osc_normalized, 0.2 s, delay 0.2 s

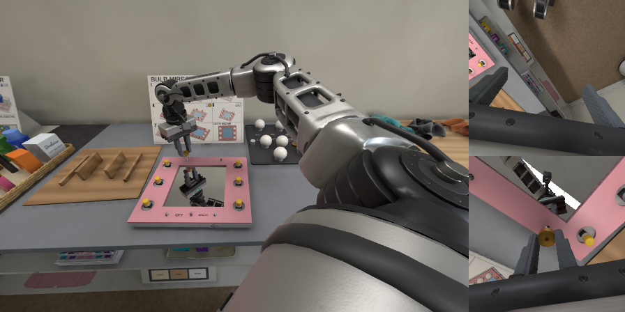R 542 -277 76, 0 0 -100, -2 100 0, 24. L 292 200 396, 0 0 -100, 0 100 0, 110. Base. Head -48 39. Camera 98 -63 427, 52 -57 -63, -74 -68 0

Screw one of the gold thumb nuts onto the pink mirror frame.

[0.001, -0.001, -0.047, -0.001, 0.002, 0.029, 1.00, 0.000, 0.000, 0.000, 0.000, 0.000, 0.000, -1.00, 0.000, 0.000, 0.000, 0.000, 0.000]
